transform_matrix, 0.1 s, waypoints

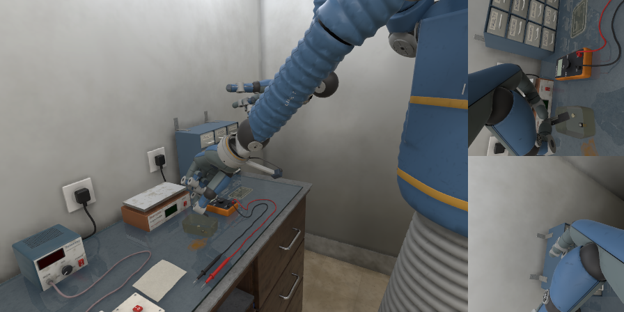R 591 -468 382, 95 -30 -2, -28 -87 -41, 108, tips 27 -18 196, 27 163 199, 11 70 125, -18 64 110. L 785 -253 85, 61 5 -79, -8 100 0, 0, tips 30 -57 176, 33 -92 178, 11 -71 105, -19 -68 93. Camera 797 471 458, -19 -94 -30, -98 21 -5
right matrix: -0.106 -0.279 0.954 0.591 -0.399 -0.867 -0.298 -0.468 0.911 -0.412 -0.020 0.382; gripper: 0.108; thumb: 0.027 -0.018 0.196; index: 0.027 0.163 0.199; middle: 0.011 0.070 0.125; ring: -0.018 0.064 0.110
left matrix: -0.789 -0.080 0.609 0.785 -0.063 0.997 0.048 -0.253 -0.611 0.000 -0.792 0.085; gripper: 0.000; thumb: 0.030 -0.057 0.176; index: 0.033 -0.092 0.178; middle: 0.011 -0.071 0.105; ring: -0.019 -0.068 0.093

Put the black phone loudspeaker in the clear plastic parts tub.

right matrix: -0.108 -0.279 0.954 0.591 -0.397 -0.868 -0.298 -0.468 0.911 -0.412 -0.017 0.382; gripper: 0.091; thumb: 0.027 -0.006 0.198; index: 0.026 0.150 0.200; middle: 0.010 0.070 0.120; ring: -0.018 0.065 0.106
left matrix: -0.789 -0.080 0.609 0.785 -0.064 0.997 0.049 -0.257 -0.611 0.000 -0.792 0.072; thumb: 0.030 -0.060 0.175; index: 0.034 -0.089 0.177
